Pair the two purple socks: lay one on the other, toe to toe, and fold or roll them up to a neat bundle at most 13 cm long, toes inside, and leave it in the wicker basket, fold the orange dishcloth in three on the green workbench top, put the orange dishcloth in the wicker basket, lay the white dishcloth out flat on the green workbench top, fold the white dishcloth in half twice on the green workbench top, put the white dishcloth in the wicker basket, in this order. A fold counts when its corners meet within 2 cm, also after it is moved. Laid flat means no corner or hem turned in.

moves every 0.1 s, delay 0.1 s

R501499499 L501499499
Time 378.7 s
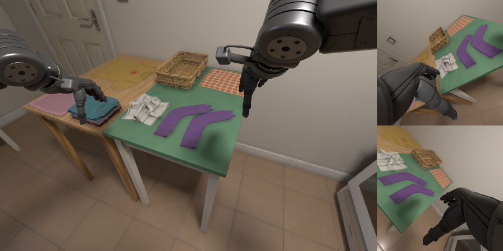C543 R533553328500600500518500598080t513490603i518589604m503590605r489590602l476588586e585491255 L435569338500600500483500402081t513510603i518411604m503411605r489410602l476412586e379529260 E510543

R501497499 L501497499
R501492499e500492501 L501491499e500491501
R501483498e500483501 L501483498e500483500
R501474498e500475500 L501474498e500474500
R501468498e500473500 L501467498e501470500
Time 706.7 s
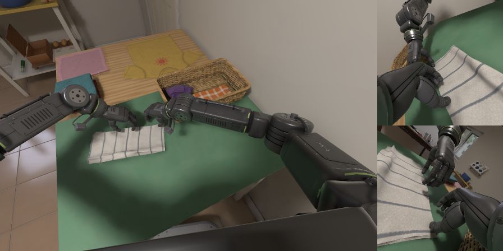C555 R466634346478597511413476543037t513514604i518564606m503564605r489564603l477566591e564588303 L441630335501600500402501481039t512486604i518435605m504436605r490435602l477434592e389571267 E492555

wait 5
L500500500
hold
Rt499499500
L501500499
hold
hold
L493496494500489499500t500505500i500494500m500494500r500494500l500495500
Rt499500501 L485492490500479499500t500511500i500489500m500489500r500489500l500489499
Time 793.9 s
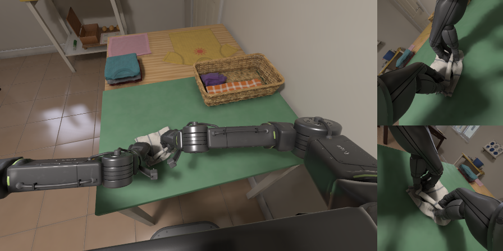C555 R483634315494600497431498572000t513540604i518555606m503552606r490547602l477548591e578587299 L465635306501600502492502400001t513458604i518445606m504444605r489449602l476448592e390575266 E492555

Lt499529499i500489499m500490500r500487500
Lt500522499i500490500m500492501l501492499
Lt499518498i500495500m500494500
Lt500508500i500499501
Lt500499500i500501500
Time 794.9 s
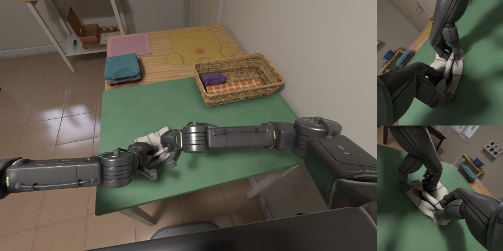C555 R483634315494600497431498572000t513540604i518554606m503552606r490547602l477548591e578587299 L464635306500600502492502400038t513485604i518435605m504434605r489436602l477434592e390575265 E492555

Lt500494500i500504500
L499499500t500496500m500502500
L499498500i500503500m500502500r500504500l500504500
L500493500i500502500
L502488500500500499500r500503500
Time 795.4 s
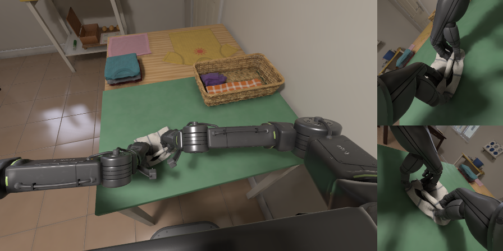C555 R483634315494600497431498572000t513540604i518554606m503552606r490547602l477548591e578587299 L464635306500600502492502400029t513480604i518439605m504437605r489442602l477440592e389575265 E492555

L505483501500501497500i500501500m500502500r500502500l500502500
L507482502499502494500t500507500i500494500m500496500r500493500l500491500
L509483504499503491500
L509487504499503490500i500495500r500493500
L506492503r500495500
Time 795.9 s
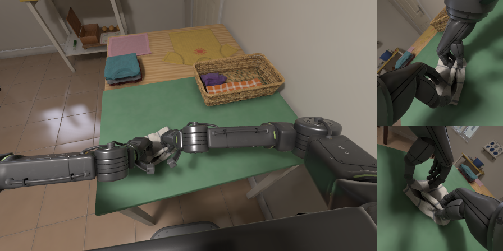C555 R483634315494600497431498572000t513540604i518554606m503552606r490547602l477548591e578587299 L466629308508600501490502400038t513486604i518435605m504435605r489438602l477434592e388572265 E492555

L504496501l500499500
L502499500500501499500
hold
hold
L500500498i500499500r500499500l500499500
R500500500499500501500 L502502496502498499500t500505500i500495500m500495500r500495500l500496500
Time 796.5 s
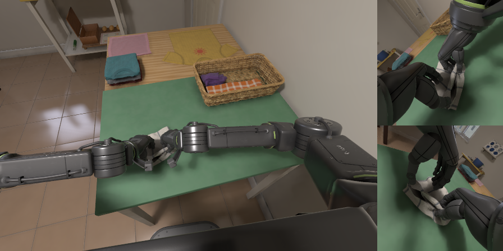C555 R483634315494600497431498572000t513540604i518554606m503552606r490547602l477548591e578587299 L468627308512599500488502401040t513487604i518434605m504434605r489434602l477432592e387571264 E492555

R500500500499500502500 L504504493504497499500
R501500500498500502500 L505508490506496498500l500496500
R501500499498500502500 L505510489506496498500
R501500499498500503500 L504512492505497498500
R500500500498500503500 L503512496e503507499
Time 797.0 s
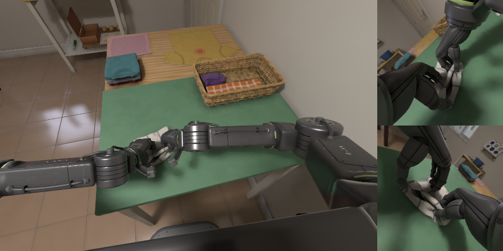C555 R483635315492600495431498572000t513540604i518554605m503552606r490547602l477548591e579587299 L469630306514599506493507401050t513492604i518430605m504429605r489429602l477427592e388575262 E492555

R500500500498500503500 L502512498
R501500500497500503500 L501511499
R501500500497500503500 L500510500
L500508500
R500500499499500502500
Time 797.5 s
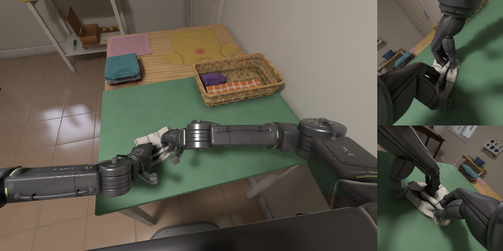C555 R483635316488599491431498572000t513540604i518554605m503552606r490547602l477548591e581587298 L470635305515598509494510401050t512492604i518430605m504429605r489429602l477427592e389578262 E492555

R500500499499500501500
hold
hold
hold
Lt500496501i500503500m500502501r500503500l500502500
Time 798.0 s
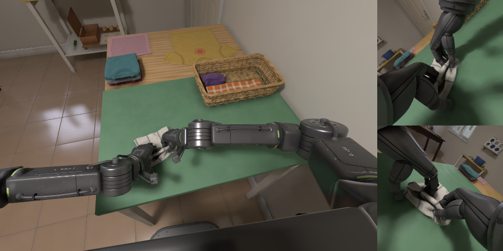C555 R483635316486598489431498572000t513540604i518554605m503552606r490547602l477548591e581587298 L469635306515599508494509401050t512492604i518430605m504429605r489429602l477427592e389578262 E492555

L501502500t500494501i500505500m500505501r500505500l500504500
L501502501m500505500l500504500
L500502503i500505500m500505500r500505500l500504500
L500501503t501496500i500505500m500505500r500505500l500504500
L500501504t501497500i500505500m500505500r500505500l500504500
Lt500501500i500505500m500505500r500506500l500504500
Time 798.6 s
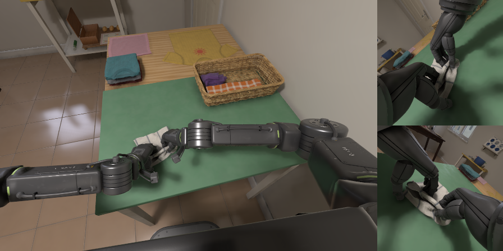C555 R483635316486598489431498572000t513540604i518554605m503552606r490547602l477548591e581587298 L470635306515599508494509401043t512492605i518436605m504436605r489436602l477433592e389578263 E492555

L501501503i500505500m500505500r500506500l500504500
L501501503i500505500m500505500r500506500l500504500
L501501503i500506500m500505500r500506500l500504500
L500501503t501500500i500506500m500505500r500506500l500504500
L500501503i500506500m500505500r500506500l500505500
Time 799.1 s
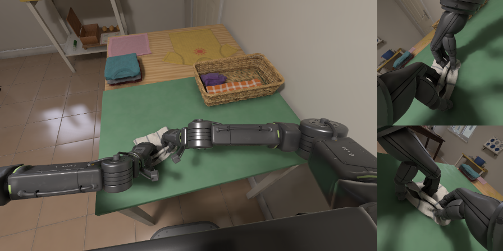C555 R483635316486598489431498572000t513540604i518554606m503552606r490547602l477548591e581587298 L470635307515599508494509401039t512495605i518444606m504443605r489445602l477439592e389578263 E492555

Lt500499500i500506500m500506500r500506500l500505500
L501500502t500499500i500506500m500506500r500506500l500505500
L500500502i500507500m500506500r500506500l500506500
L500500503i500507500m500506500r500506499l500506500
L500501502i500507499m500506500r500506499l500506500
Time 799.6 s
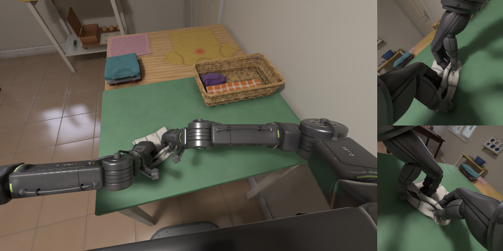C555 R483635316486598489431498572000t513540604i518554606m503552606r490547602l477548591e581587298 L470635309515599509494510401032t513496605i518452606m504451606r489453603l477447592e390578263 E492555

Li500508498m500506500r500506500l500506500
L500502500m500506499r500505500l500506500
L500502499m499506500l500506500
Lt500490500m500502499l501506500
Lt501481498i499506497m500504498
